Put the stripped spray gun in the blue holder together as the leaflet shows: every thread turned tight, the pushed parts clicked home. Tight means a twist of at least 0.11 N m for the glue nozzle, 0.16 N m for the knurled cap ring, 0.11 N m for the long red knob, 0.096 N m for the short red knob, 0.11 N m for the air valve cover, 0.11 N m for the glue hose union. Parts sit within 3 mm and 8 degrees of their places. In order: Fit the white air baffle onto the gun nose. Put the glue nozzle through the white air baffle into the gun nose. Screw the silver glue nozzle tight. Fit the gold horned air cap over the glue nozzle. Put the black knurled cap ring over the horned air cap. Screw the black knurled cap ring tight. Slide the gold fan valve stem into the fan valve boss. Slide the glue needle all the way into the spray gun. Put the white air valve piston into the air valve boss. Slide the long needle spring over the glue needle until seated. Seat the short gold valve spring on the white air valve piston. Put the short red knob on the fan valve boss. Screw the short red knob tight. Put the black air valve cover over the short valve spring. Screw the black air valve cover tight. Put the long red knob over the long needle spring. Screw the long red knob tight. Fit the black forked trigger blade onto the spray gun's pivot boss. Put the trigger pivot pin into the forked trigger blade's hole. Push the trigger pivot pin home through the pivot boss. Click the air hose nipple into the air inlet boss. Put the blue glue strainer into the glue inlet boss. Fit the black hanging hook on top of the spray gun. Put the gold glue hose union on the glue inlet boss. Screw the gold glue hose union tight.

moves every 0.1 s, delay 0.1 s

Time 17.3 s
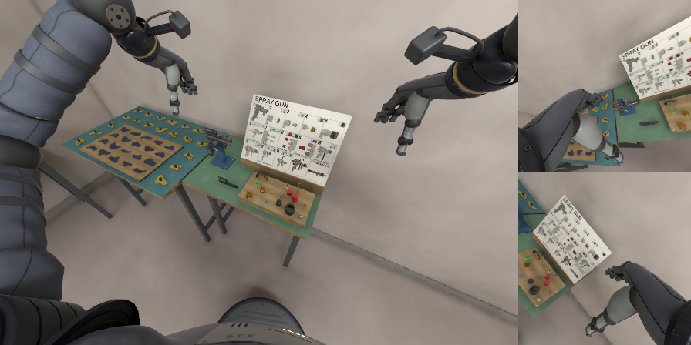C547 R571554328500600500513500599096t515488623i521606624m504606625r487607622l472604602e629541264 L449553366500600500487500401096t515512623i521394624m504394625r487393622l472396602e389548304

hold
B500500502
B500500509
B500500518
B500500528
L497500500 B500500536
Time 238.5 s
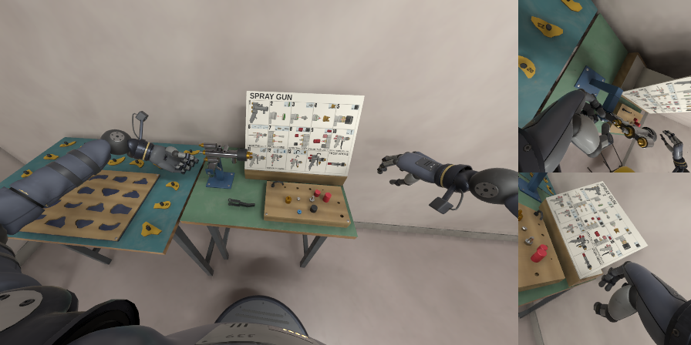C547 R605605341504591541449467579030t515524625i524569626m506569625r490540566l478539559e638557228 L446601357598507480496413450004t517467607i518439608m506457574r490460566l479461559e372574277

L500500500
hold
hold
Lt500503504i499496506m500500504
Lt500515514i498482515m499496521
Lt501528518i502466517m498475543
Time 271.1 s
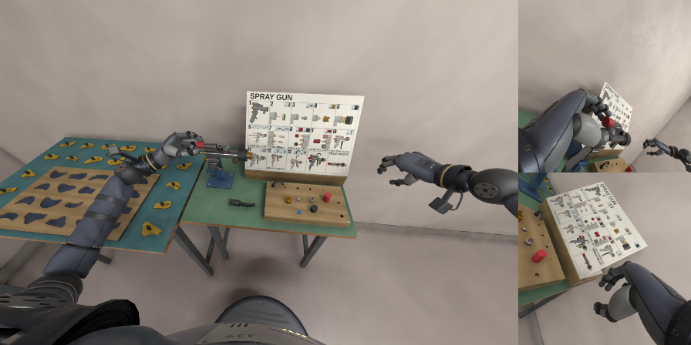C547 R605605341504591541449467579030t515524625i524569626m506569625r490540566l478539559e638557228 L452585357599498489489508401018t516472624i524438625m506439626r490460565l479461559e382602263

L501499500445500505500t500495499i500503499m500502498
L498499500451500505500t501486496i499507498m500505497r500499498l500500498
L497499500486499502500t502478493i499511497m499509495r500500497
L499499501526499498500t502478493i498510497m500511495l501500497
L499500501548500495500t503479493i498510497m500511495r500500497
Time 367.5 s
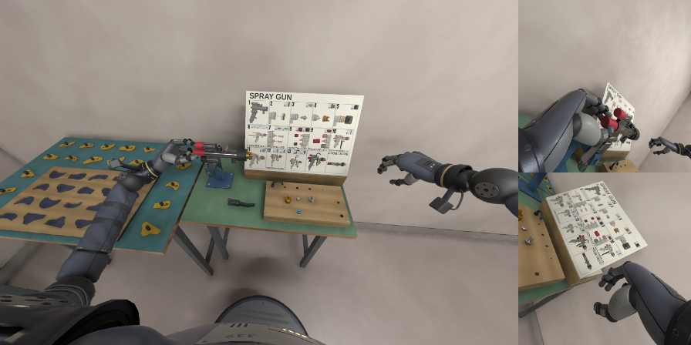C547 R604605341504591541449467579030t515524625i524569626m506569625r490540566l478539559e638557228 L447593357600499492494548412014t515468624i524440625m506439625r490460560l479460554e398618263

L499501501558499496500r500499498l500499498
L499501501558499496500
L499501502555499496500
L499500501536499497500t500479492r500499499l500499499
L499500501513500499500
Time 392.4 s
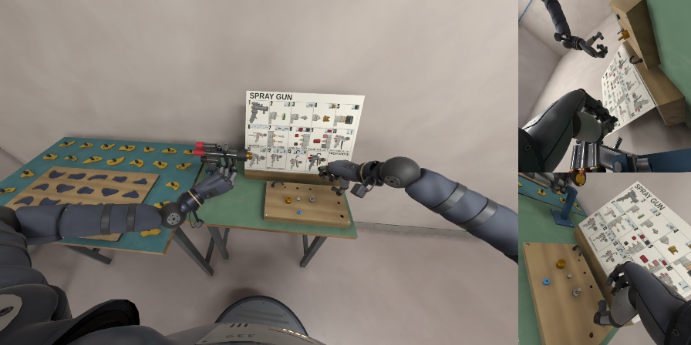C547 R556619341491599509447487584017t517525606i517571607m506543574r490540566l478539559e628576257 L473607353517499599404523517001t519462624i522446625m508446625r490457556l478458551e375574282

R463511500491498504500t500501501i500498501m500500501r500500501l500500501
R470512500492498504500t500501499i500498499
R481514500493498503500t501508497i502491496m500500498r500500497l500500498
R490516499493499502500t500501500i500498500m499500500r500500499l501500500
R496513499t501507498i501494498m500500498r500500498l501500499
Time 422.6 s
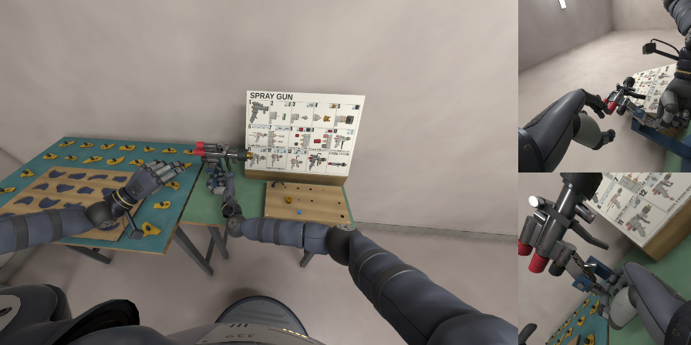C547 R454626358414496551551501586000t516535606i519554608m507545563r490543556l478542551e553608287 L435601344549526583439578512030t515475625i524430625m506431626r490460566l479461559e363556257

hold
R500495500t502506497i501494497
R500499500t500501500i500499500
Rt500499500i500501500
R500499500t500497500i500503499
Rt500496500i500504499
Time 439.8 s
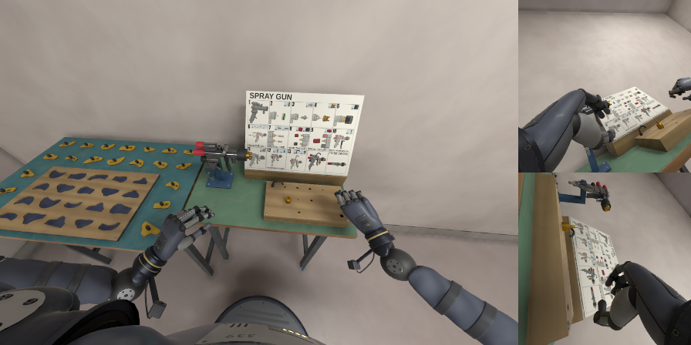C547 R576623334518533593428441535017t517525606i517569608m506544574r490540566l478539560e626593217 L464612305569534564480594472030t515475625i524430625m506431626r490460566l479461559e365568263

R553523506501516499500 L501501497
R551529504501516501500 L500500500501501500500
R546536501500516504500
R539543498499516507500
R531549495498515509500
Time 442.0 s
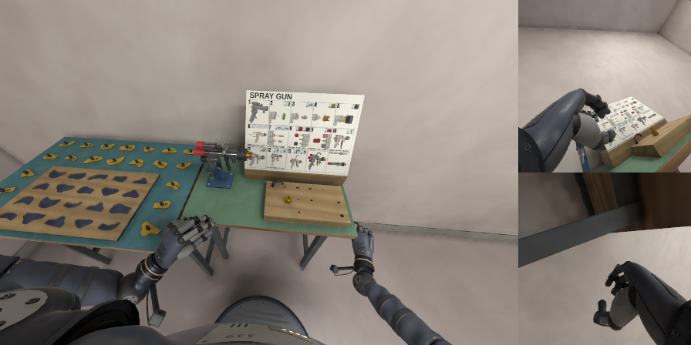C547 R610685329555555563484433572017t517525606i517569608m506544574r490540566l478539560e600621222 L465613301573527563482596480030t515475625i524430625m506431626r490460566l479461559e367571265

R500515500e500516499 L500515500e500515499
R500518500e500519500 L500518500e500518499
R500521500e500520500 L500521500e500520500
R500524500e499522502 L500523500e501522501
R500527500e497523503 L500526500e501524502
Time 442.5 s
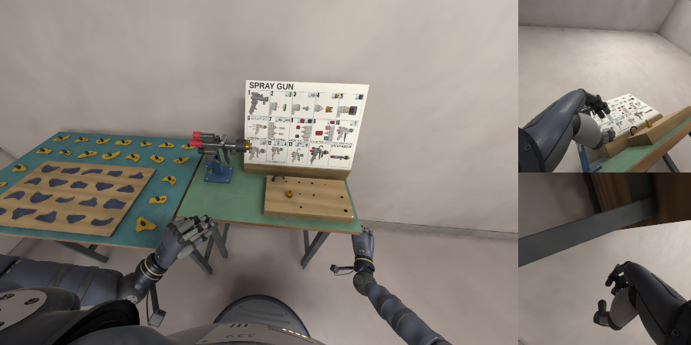C547 R610685328555555563484433572017t517525606i517569608m506544574r490540566l478539560e600621222 L465613301573527563482596480030t515475625i524430625m506431626r490460566l479460559e367571265

R500523500e499522501 L500523500e501522501
R500520500e500521500 L500521500e500521500
R500520500e500520499 L500520500e500520499
R500520500e500520500 L500520500e500520500
R500520500e500520500 L500520500e500519500
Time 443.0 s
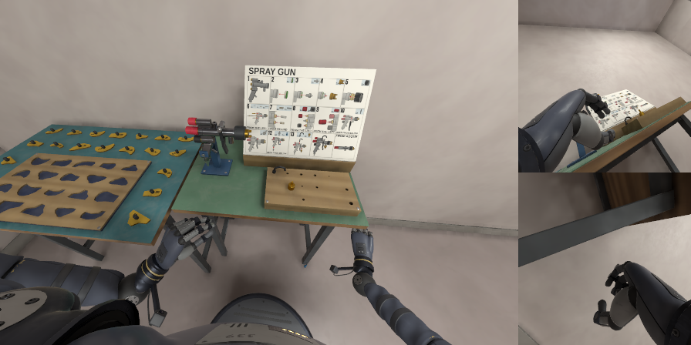C547 R610686328555555563484433572017t517525606i517569608m506544574r490540566l478539560e599622223 L465614301573527563482596480030t515475625i524430625m506431626r490460566l479460559e367572266

R500520500e500520500 L500521500e500520500
R500520500e500520500 L500520500e500520500
R500520500e500520500 L500520500e500520500
R500520500e500520500 L500520500e500519500
R500519500e500520500 L500519500e500519500
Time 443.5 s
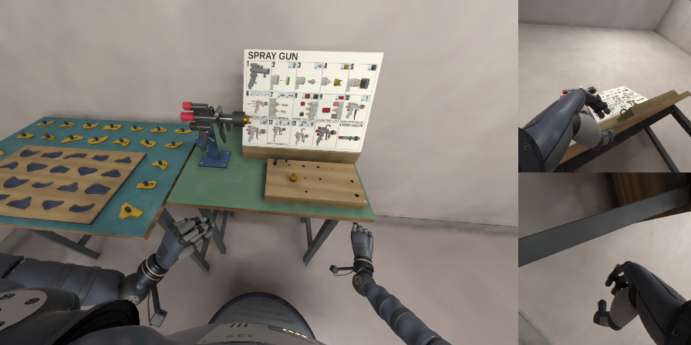C547 R610686328555555563484433572017t517525606i517569608m506544574r490540566l478539560e599622223 L465615301573527563482596480030t515475625i524430625m506431626r490460566l479460559e367572266

R500519500e501519500 L500519500e500519499
R500519500e501520500 L500519500e500519499
R500521500e500521500 L500521500e500520500
R500521500e500521500 L500521500e500520500
R500520500e500520499 L500520500e500520500
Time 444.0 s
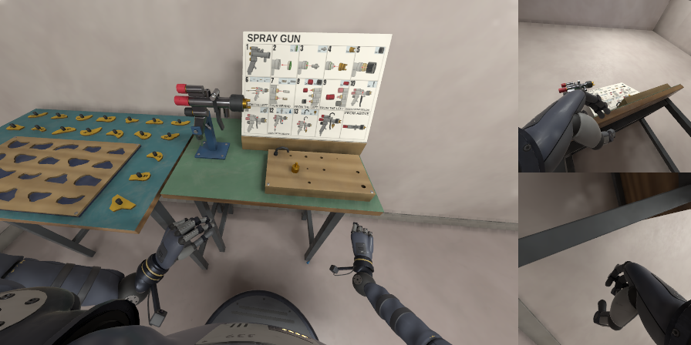C547 R610686328555555563484433572017t517525606i517569608m506544574r490540566l478539560e599622223 L465615302573527563482596480030t515475625i524430625m506431626r490460566l479460559e367572266

R500519500e500520499 L500519500e500519500
R500519500e500520499 L500519500e500519500
R500521500e500520501 L500521500e500520500
R500521500e500520501 L500521499e500520500
R500520500e500520500 L500520499e500520500
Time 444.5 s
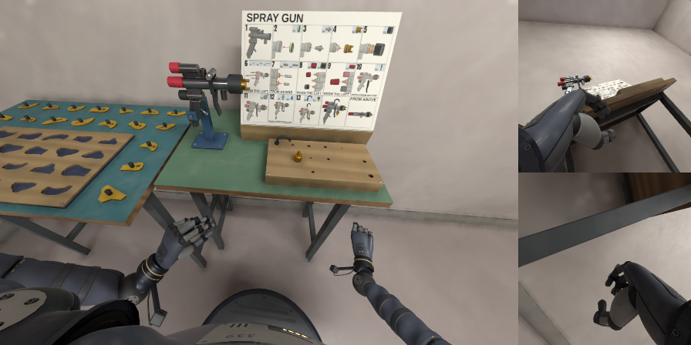C547 R610687328555555563484433572017t517525606i517569608m506544574r490540566l478539560e599623223 L465615302573527563482596480030t515475625i524430625m506431626r490460566l479460559e367573266

R500519500e500520499 L500519500e499519499
R500520500e500520500 L500520500e500520500
R500520500e500520500 L500520500e500519500
R500519500e501520499 L500519500e500519500
R500521500e500521500 L500521500e500520500
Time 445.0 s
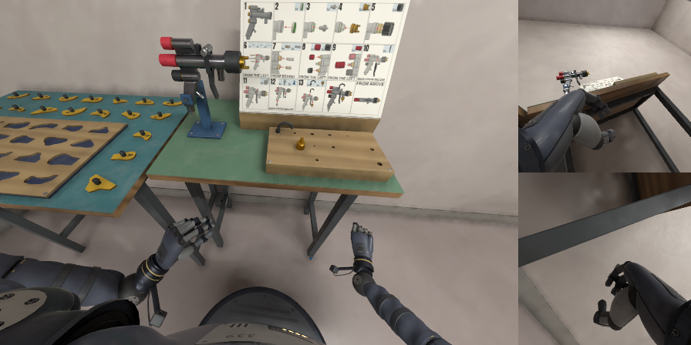C547 R610686328555554563484433572017t517525606i517569608m506544574r490540566l478539560e599622223 L465615301573527563482596480030t515475625i524430625m506431626r490460566l479460559e367572266

R500520500e500520499 L500520500e500520499
R500519500e500520499 L501519500e500519499
R500520500e500520500 L500520500e500520500
R500520500e501520500 L500520500e500520500
R500520500e501520500 L500520500e500520500
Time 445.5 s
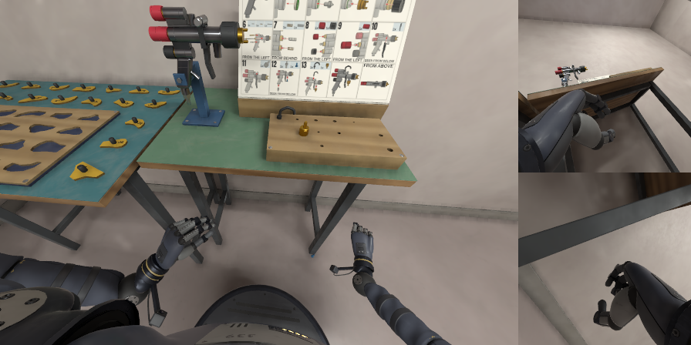C547 R610686328555555563484433572017t517525606i517569608m506544574r490540566l478539560e599622223 L465615301573527563482596480030t515475625i524430625m506431626r490460566l479460559e367572266

R500521500e500521500 L500521500e500520500
R500521500e500521500 L500521500e500521500
R500521500e500521500 L500521500e500521500
R500520500e500520499 L500520500e500520499
R500519500e500520499 L500519500e499519499
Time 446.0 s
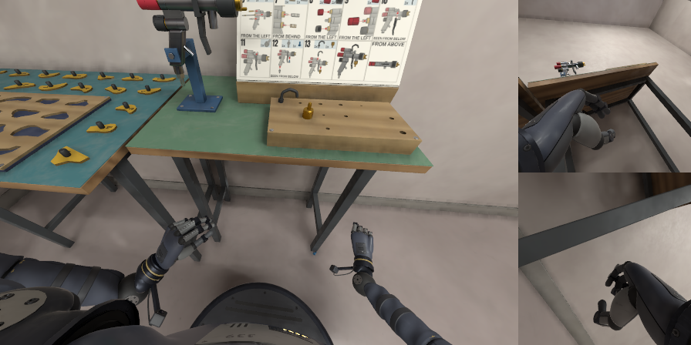C547 R610686328555555563484433572017t517525606i517569608m506544574r490540566l478539560e600621223 L465614301573527563482596480030t515475625i524430625m506431626r490460566l479460559e367572266

R500517500e502519498 L500517500e499517499
R500514500e503518497 L500514500e498515498
R500511500e502513498 L500511500e499512498
R500507499e501508499 L500507500e500507499
R500504499 L500504500
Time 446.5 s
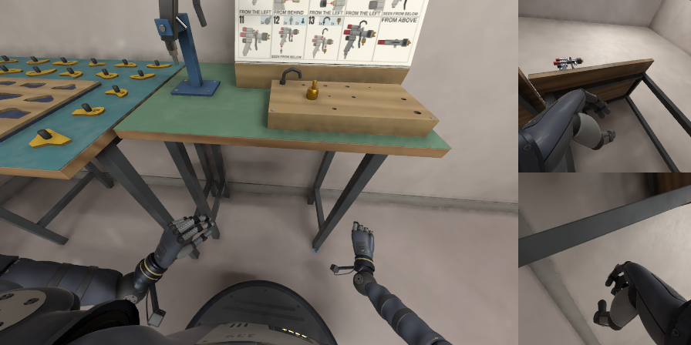C547 R610684328555555563484433572017t517525606i517569608m506544574r490540566l478539560e600621222 L465613301573527563482596480030t515475625i524430625m506431626r490460566l479460559e366570265

hold
hold
hold
R500502500 L500502500
R500506500e500506500 L500506500e500506500
R500512500e500513499 L500512500e500512500
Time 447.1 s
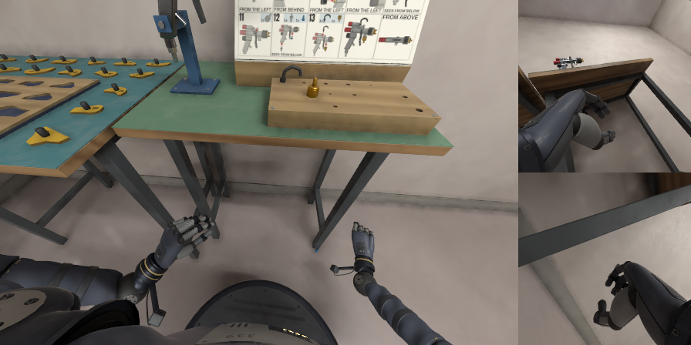C547 R610685328555555563484433572017t517525606i517569608m506544574r490540566l478539560e600621222 L465613302573527563482596480030t515475625i524430625m506431626r490460566l479460559e367571265

R500517500e500518499 L500517500e500517499
R500522500e499521502 L500522500e501521501
R500526500e498522503 L500526499e501524502
R500525501e498522503 L500525500e501523501
R500521501e499521501 L500522500e500521500
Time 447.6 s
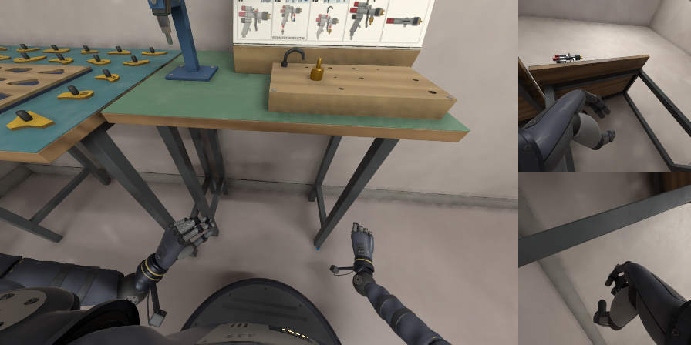C547 R610686328555555563484433572017t517525606i517569608m506544574r490540566l478539560e600621223 L465614301573527563482596480030t515475625i524430625m506431626r490460566l479460559e367571266

R500520500e500520500 L500520500e500520500
R500519499e501520499 L500519500e500519500
R500519500e501520499 L500519500e500519500
R500520500e500521500 L500520500e500520500
R500520500e500520500 L500520500e500520499
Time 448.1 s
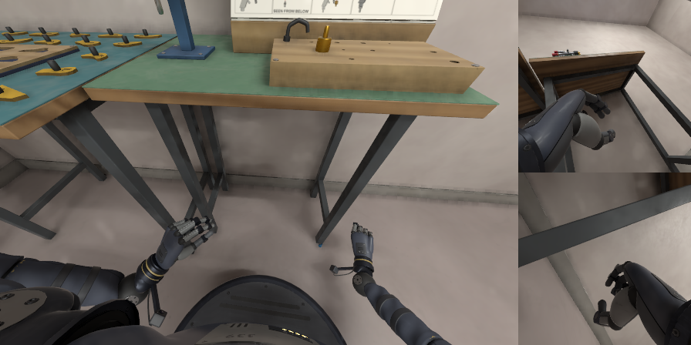C547 R610686328555555563484433572017t517525606i517569608m506544574r490540566l478539560e600621223 L465614301573527563482596480030t515475625i524430625m506431626r490460566l479460559e367572266

R500519500e500520500 L500519500e500519499
R500520500e500520500 L500520500e500519500
R500520500e500520500 L500520500e500520500
R500520500e500520500 L500520500e500520500
R500519500e500520500 L500519500e500519500
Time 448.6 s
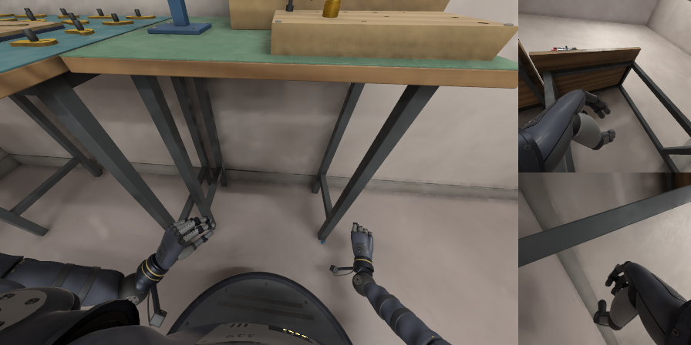C547 R610686328555555563484433572017t517525606i517569608m506544574r490540566l478539560e599621223 L465615301573527563482596480030t515475625i524430625m506431626r490460566l479460559e367572266

R500516500e502519498 L500516500e499517499
R500510500e503515497 L500510500e498512497
L500504500
R500501500
hold
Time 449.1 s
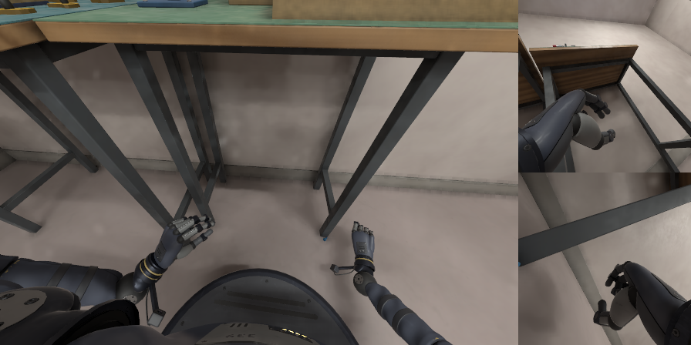C547 R610684328555554563484433572017t517525606i517569608m506544574r490540566l478539560e600621222 L465612301573527563482596480030t515475625i524430625m506431626r490460566l479460559e366570265

hold
hold
R499501498498491495500
R499501496497481490500t500503499i500497499m500500499l501500499
R500501494496477488500t500503500i500498500m500499500l501500500
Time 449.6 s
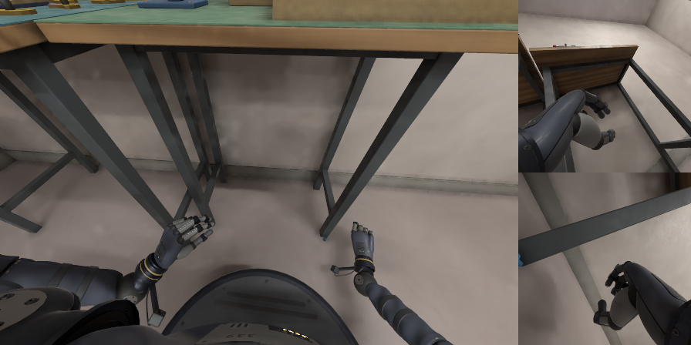C547 R609685328552553567474435571017t517525606i517569608m506544574r490540566l478539560e605618222 L465613301573527563482596480030t515475625i524430625m506431626r490460566l479460559e366570265

R501500492495477487500i500498499l500500499
R503499491495477487500i500499500m500500501l500499500
R504498490495477488500i500498500m500501500l500500499
R504497489494477488500t500503499i500496499m500500497r500500498l500500498
R505496488494477488500t500499500i500500501m499500500r500500501l500500501
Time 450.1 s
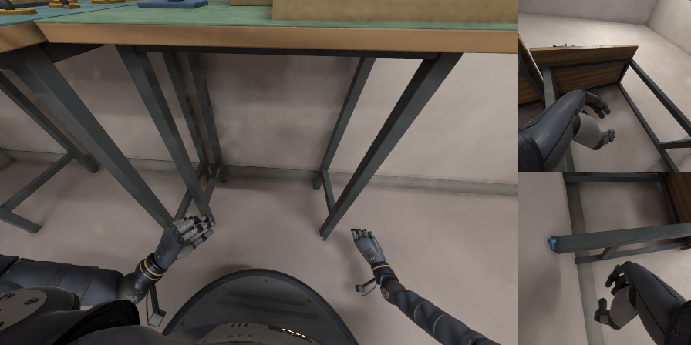C547 R609684324534549580435450558012t517528606i517566607m507544574r490540566l479539559e616608225 L465613301573527563482596480030t515475625i524430625m506431626r490460566l479461559e366570265

R506495487494478487500t500499500m500500501r500500501l500500501
R506494486494478487500m500500502
R506494486494478487500i500501500
R506494486493478487500
R505494486493478486500
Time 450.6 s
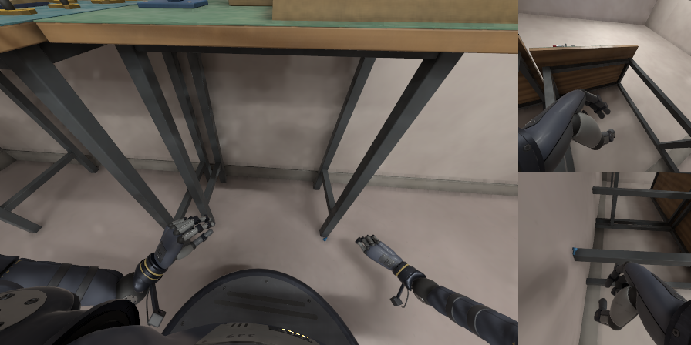C547 R612681316510554584406478525013t517527606i517566608m506543574r490540566l478539560e628591230 L465613301573527563482596480030t515475625i524430625m506431626r490460566l479461559e366571265

R505493486493479486500
R504493486493479486500
R504494486493479486500
R503494486493479486500
R502495487493479485500
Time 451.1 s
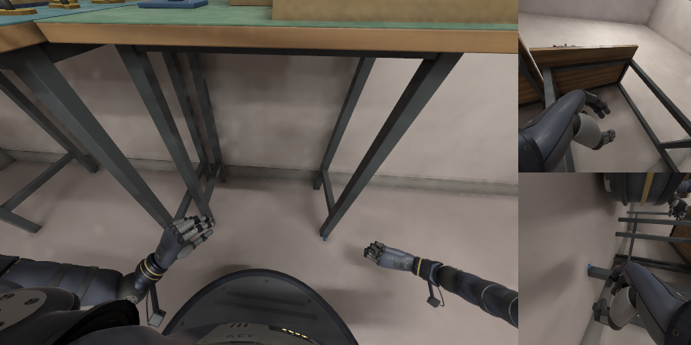C547 R614679309495563577400504491013t517527606i518567608m506543574r490540566l478539560e633581232 L465613301573527563482596480030t515475625i524430625m506431626r490460566l479460559e366571265

R501495487493479484500
R500496488493480485500
R499496489493480485500
R497497490493480484500
R496498491494480483500
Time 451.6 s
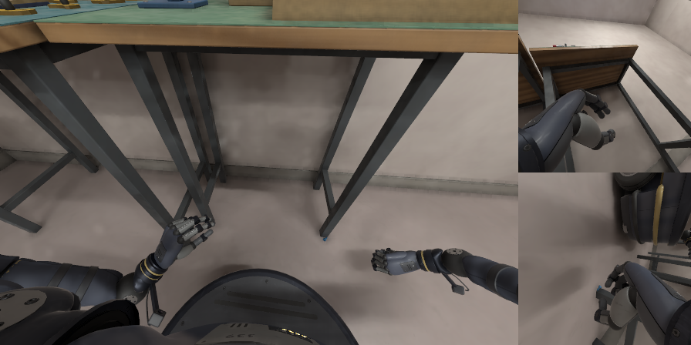C547 R614677301487575565416527452013t517527606i518567608m506543574r490540566l478539560e635571234 L465613301573527563482596480030t515475625i524430625m506431626r490460566l479460559e366571265

R495500492494480484500
R493501494495480484500
R491502496495480483500e499496515
R489503497495480483500
R488504499495480483500
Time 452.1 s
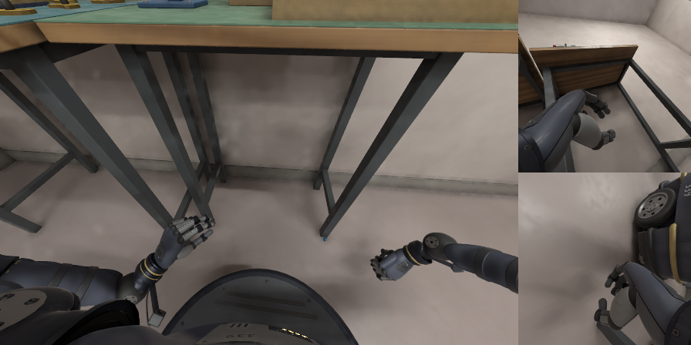C547 R610677297491585551456542421013t517527606i518567608m506543574r490540566l478539560e635568242 L465613301573527563482596480030t515475625i524430625m506431626r490460566l479460559e366570265

R486506500496480483500
R484507502496479484500
R482508504496479484500
R481509506497479484500
R480511508497479485500
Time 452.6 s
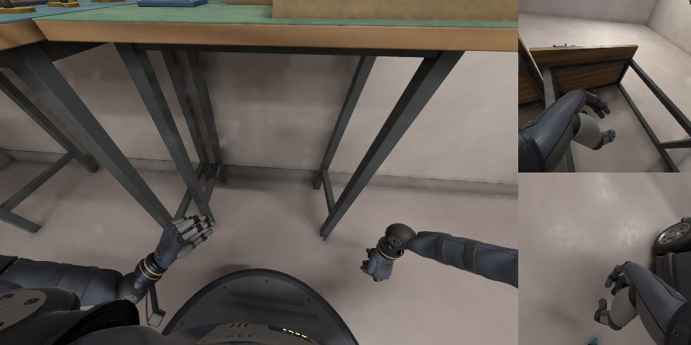C547 R602680297498590543498543410013t517527606i518567608m506543574r490540566l478539560e631572253 L465612301573527563482596480030t515475625i524430625m506431626r490460566l479460559e366570265

R478512510497479486500
R476514512497478486500
R476515514497478486500
R476515516497478487500
R476516517496477488500e462517533
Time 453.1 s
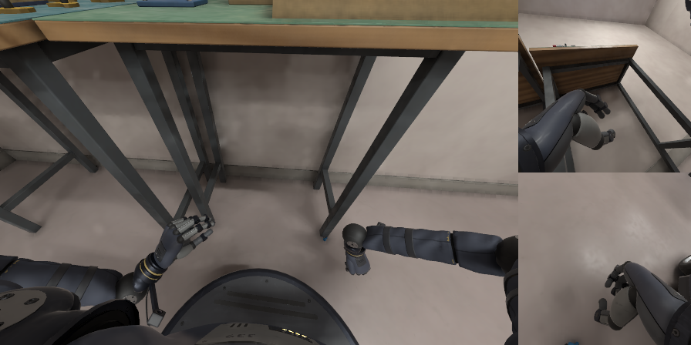C547 R591687303506592539546532417013t517527606i518567608m506543574r490540566l478539560e619582271 L465612301573527563482596480030t515475625i524430625m506431626r490460566l479460559e366570265

R477517518494477489500
R478516519493477490500
R481515519492477491500
R485514520491478492500
R491512518492482494500
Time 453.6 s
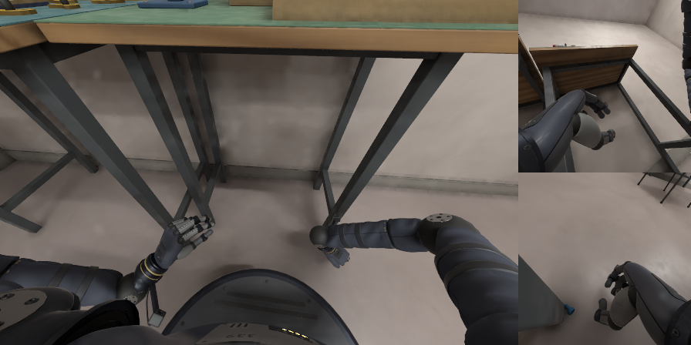C547 R579697313509595531582511444013t517527606i518567608m506543574r490540566l478539560e598591287 L465613301573527563482596480030t515475625i524430625m506431626r490460566l479460559e367571265

R496509515493487496500
R500507512496493498500
R500505508
R501503504
hold
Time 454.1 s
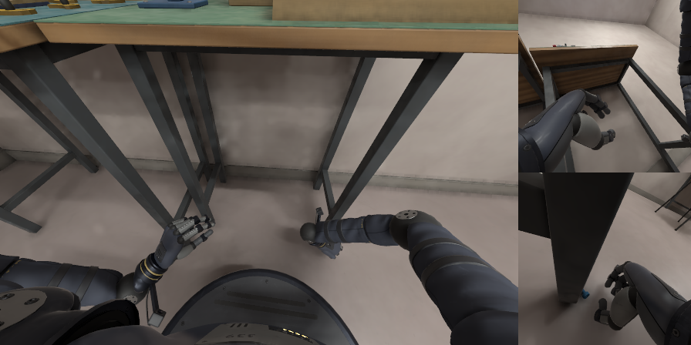C547 R577702320510597523592500461013t517527606i518567608m506543574r490540566l478539560e588595290 L465613301573527563482596480030t515475625i524430625m506431626r490460566l479460559e367571265

hold
hold
hold
R500502505500501500500t500501500i500499500
R501505509500502500500
R501506511500503499500
